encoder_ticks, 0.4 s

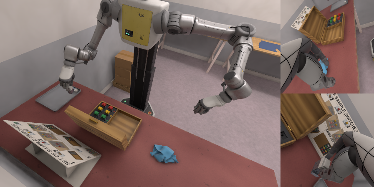R joints 15 24 -24 121 13 -88 10, 577 -220 232, 8 -19 -98, 92 40 0, 15, tips 15 28 134, 17 72 136, 7 47 78, -11 44 69. L joints -46 87 24 107 125 -53 -73, 336 588 262, 0 -1 -100, -56 83 -1, 21, tips 14 -25 134, 17 -76 136, 7 -47 80, -11 -44 71. Torso joints 916. Base. Camera 930 428 847, -65 -26 -71, -46 88 10
2221,2326,1773,3429,2194,1051,2165,15,15,28,134,17,72,136,7,47,78,-11,44,69,1522,3035,2321,3264,3467,1446,1221,21,14,-25,134,17,-76,136,7,-47,80,-11,-44,71,916,0,0,2048

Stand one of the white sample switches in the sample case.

2300,2318,1679,3350,2401,1163,1963,12,15,30,133,17,69,135,7,47,78,-11,44,69,1521,3035,2322,3264,3467,1447,1221,21,14,-25,134,17,-76,136,7,-47,80,-11,-44,71,916,0,0,2048
